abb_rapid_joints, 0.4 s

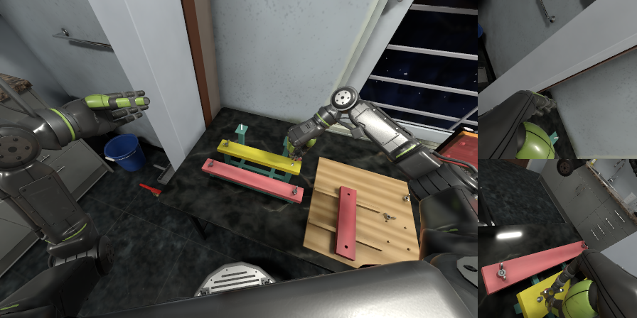R joints 49 52 -44 85 101 -88 -72, 459 -264 177, -1 1 -100, -11 99 1, 3, tips 16 34 124, 16 57 126, 6 45 64, -10 42 57, -22 42 52. L joints 30 18 9 133 50 -92 101, 476 154 433, 36 -93 -11, -84 -37 40, 96, tips 15 12 123, 21 -106 124, 4 -106 125, -13 -107 122, -28 -104 102. Torso joints 451. Base. Head -8 52. Camera 97 -11 663, 61 -9 -79, -14 -99 0
T_ROB_R: MoveAbsJ [49.5,51.5,-44.2,85.3,100.8,-88.0,-72.1], vmax, fine, tool0;
T_ROB_R: g_MoveTo 2.7;
T_ROB_R: Set_thumb [15.9,33.5,124.3];
T_ROB_R: Set_index [15.8,57.5,125.8];
T_ROB_R: Set_middle [6.4,44.9,64.4];
T_ROB_R: Set_ring [-10.2,42.4,57.1];
T_ROB_R: Set_little [-21.9,41.7,52.0];
T_ROB_L: MoveAbsJ [30.0,17.7,8.9,132.9,50.5,-91.8,101.3], vmax, fine, tool0;
T_ROB_L: g_MoveTo 96.0;
T_ROB_L: Set_thumb [15.0,12.0,123.1];
T_ROB_L: Set_index [21.1,-105.6,124.2];
T_ROB_L: Set_middle [4.0,-106.2,125.3];
T_ROB_L: Set_ring [-12.6,-106.9,121.5];
T_ROB_L: Set_little [-28.1,-104.4,102.2];
Set_torso [451.5];
Set_base [0.0,0.0,0.0];
Set_head [-8.1,52.0];

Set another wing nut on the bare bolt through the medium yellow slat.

T_ROB_R: MoveAbsJ [48.5,51.6,-44.2,85.2,100.3,-87.0,-73.1], vmax, fine, tool0;
T_ROB_R: g_MoveTo 0.0;
T_ROB_R: Set_thumb [16.9,42.1,121.7];
T_ROB_R: Set_index [16.8,49.1,123.0];
T_ROB_R: Set_middle [6.4,44.7,64.9];
T_ROB_R: Set_ring [-10.3,42.6,57.0];
T_ROB_R: Set_little [-21.5,41.7,51.9];
Set_base [0.2,0.0,0.0];
